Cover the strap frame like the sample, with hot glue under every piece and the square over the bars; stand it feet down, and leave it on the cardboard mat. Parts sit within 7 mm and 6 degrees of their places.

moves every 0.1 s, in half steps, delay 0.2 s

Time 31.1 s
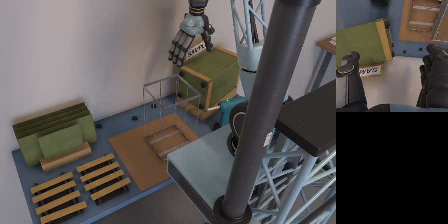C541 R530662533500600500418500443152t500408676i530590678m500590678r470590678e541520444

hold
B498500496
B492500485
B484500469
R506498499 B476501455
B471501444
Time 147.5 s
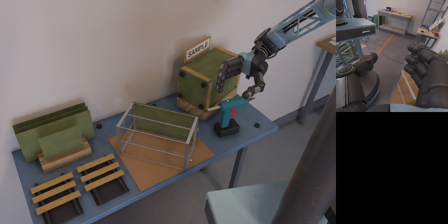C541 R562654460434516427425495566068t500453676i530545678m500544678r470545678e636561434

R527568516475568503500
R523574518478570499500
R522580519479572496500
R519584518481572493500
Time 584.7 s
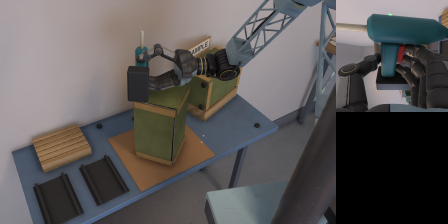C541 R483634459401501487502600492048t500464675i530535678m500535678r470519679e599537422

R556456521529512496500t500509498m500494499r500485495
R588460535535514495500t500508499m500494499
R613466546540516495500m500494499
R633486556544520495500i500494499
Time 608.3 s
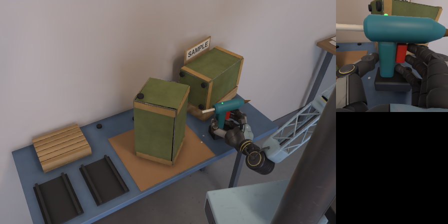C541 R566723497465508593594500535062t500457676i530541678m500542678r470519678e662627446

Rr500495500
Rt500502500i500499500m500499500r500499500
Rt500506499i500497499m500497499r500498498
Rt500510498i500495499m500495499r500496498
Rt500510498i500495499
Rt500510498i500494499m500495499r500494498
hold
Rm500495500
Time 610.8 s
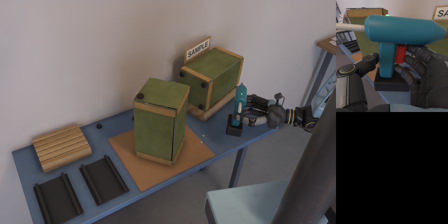C541 R578696485403514517520516597056t500459675i530539678m500538678r470516678e650576438

R457392502450480487500e405404475
R444384508449484488500e406414472
R428384511448490491500
R419390510446492492500
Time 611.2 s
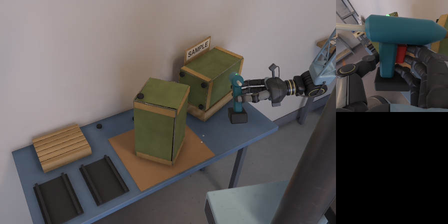C541 R570673485404526495509549587055t500460675i530539678m500539678r470516678e630554432

R410396510447496493500
R404402511449498494500
R398412507451500498500
R392420505452502500500
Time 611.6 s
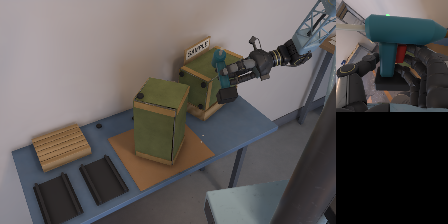C541 R554654486406528482510575565055t500461675i530539678m500539678r470517678e617545427

R387428503452506502500
R383436498455508503500t500507499r500491497
R379448493456510505500
R375458491457512506500
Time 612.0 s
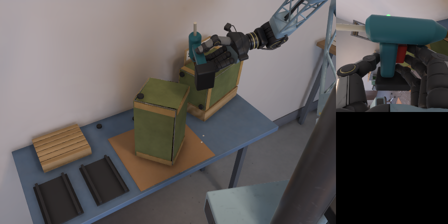C541 R530637487405521475512593534054t500461675i530539678m500539678r470517678e605539424

R381474488460514509500e456500505
R390488486466516511500
R410504486474518512500
R434516486482518513500
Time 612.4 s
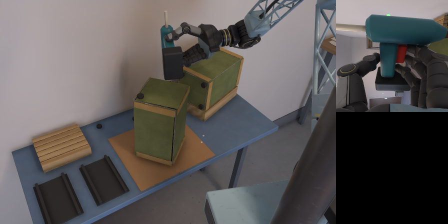C541 R500629484403508479508600500054t500461675i530539678m500539678r470517678e593539424

R465516490489514509500
hold
hold
hold
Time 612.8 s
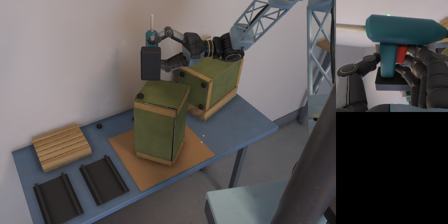C541 R491632482401500487501600491054t500461675i530539678m500539678r470518678e591541427

hold
hold
R502510504t500509498i500493499m500493498r500489496
R502520510t500518495i500489498m500489497r500485494
R507516525t500524493i500485497m500486496r500482493
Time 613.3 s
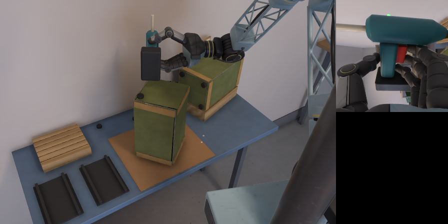C541 R491632483401500488501600491054t500461675i530539678m500539678r470517678e592541427

R514502535i500486498m500487497
R512496526t500523494i500486498m500487498r500478492
Ri500488498r500477491
R499498498
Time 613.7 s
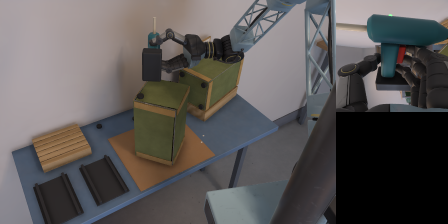C541 R492635487401500488501600491047t500464675i530536677m500535677r470518679e592544431

Rr500476490
hold
hold
R501494497t500520494i500490498m500491497r500482493
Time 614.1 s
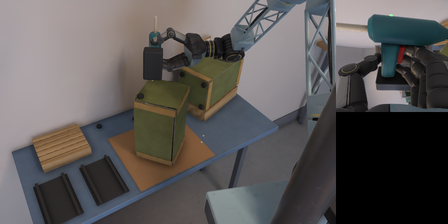C541 R493635489401500488501600491046t500465675i530535677m500534677r470519679e592545431

R501490497t500515496i500493499m500494498r500484495
R500480500t500512497i500495499m500495498r500485495
R506470499502502499500t500510498i500495500m500496499r500486496
R535468495514506496500t500508499r500487496
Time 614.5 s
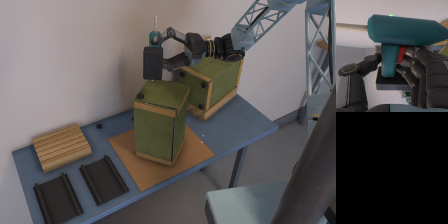C541 R493634488401500488501600491046t500465675i530535677m500534677r470519679e592544430

R569474493527510492500t500508499i500494500r500486496
R603486495535512491500t500508499i500493499m500494499r500485495
R624500499540514491500i500494499
R640520505545514488500t500508498e539478465
